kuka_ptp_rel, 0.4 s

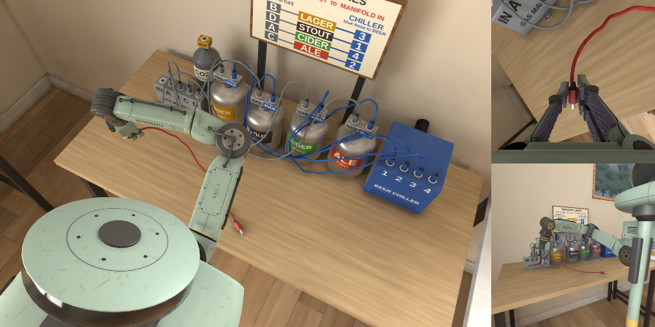R joints -1 108 -80 104 91 -94 -40, 568 418 919, 30 11 -95, -53 -81 -26, 15. Torso joints 573. Base. Camera 65 -249 1950, 47 23 -85, 46 -89 1

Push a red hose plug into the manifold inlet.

PTP_REL {A1 -4.67, A2 1.30, A3 -7.74, A4 -7.45, A5 -18.12, A6 6.95, A7 -17.48}
GRIP(0.4)
